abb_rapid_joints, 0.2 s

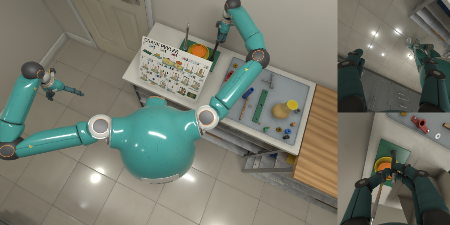R joints 114 76 -101 71 -66 89 20, 531 -411 223, 0 1 -100, -100 9 0, 4, tips 0 -14 145, 12 8 146, -12 7 146. L joints 106 127 -71 127 -60 104 -63, 232 430 278, 0 0 -100, 0 -100 0, 126, tips 0 75 145, 12 -74 147, -12 -74 147. Torso joints 477. Base. Camera -175 -42 1131, 30 -3 -95, -10 -100 0
T_ROB_R: MoveAbsJ [113.8,75.9,-101.4,70.7,-66.5,88.7,19.8], vmax, fine, tool0;
T_ROB_R: g_MoveTo 4.1;
T_ROB_R: Set_thumb [0.0,-14.0,145.2];
T_ROB_R: Set_index [11.5,7.8,146.3];
T_ROB_R: Set_middle [-11.5,6.6,146.2];
T_ROB_L: MoveAbsJ [105.8,127.0,-71.1,127.1,-59.9,104.0,-62.8], vmax, fine, tool0;
T_ROB_L: g_MoveTo 126.1;
T_ROB_L: Set_thumb [0.0,75.1,145.4];
T_ROB_L: Set_index [11.5,-74.0,146.6];
T_ROB_L: Set_middle [-11.5,-74.0,146.6];
Set_torso [476.8];
Set_base [0.0,0.0,0.0];

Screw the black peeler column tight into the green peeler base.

T_ROB_R: MoveAbsJ [116.2,75.6,-105.4,70.4,-64.5,87.7,46.6], vmax, fine, tool0;
T_ROB_R: g_MoveTo 0.0;
T_ROB_R: Set_thumb [0.0,-4.0,141.2];
T_ROB_R: Set_index [11.5,-0.1,142.4];
T_ROB_R: Set_middle [-11.5,0.6,143.2];
T_ROB_L: MoveAbsJ [105.9,127.2,-71.0,127.1,-59.8,104.1,-62.8], vmax, fine, tool0;
Set_base [0.0,0.1,0.0];
